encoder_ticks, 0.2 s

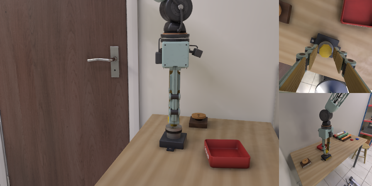R joints -26 50 93 0 38 -166, 794 368 105, 0 0 -100, 20 -98 0, 51. Torso joints 153. Camera 938 -532 391, -27 93 -23, 96 28 -1
1756,2613,3102,2051,2478,160,51,153

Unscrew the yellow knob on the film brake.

1756,2613,3102,2051,2476,370,51,153
